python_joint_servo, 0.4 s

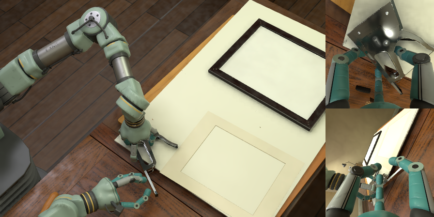R joints 86 5 -87 84 -142 19 40, 581 264 124, 37 91 -18, -7 -16 -98, 28, tips 0 -4 145, 27 15 146, -27 16 147. L joints -43 125 39 103 -94 90 69, 459 380 40, 1 0 -100, 46 89 0, 64, tips 0 43 148, 32 -22 147, -31 -22 147. Torso joints 120. Camera 1055 -199 1394, -38 45 -81, 78 63 -1
right.servo_j([1.508, 0.090, -1.527, 1.470, -2.483, 0.329, 0.690])
right.gripper.move(0.028)
right.move_thumb(0.000, -0.004, 0.145)
right.move_index(0.027, 0.015, 0.146)
right.move_middle(-0.027, 0.016, 0.147)
left.servo_j([-0.747, 2.181, 0.685, 1.795, -1.645, 1.579, 1.208])
left.gripper.move(0.064)
left.move_thumb(0.000, 0.043, 0.148)
left.move_index(0.032, -0.022, 0.147)
left.move_middle(-0.031, -0.022, 0.147)
torso.move(0.120)

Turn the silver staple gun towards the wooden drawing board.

right.move_thumb(0.000, -0.004, 0.144)
right.move_middle(-0.027, 0.015, 0.147)
left.servo_j([-0.747, 2.179, 0.683, 1.796, -1.645, 1.579, 1.206])
left.gripper.move(0.049)
left.move_thumb(0.000, 0.014, 0.140)
left.move_index(0.031, -0.017, 0.147)
left.move_middle(-0.031, -0.019, 0.146)
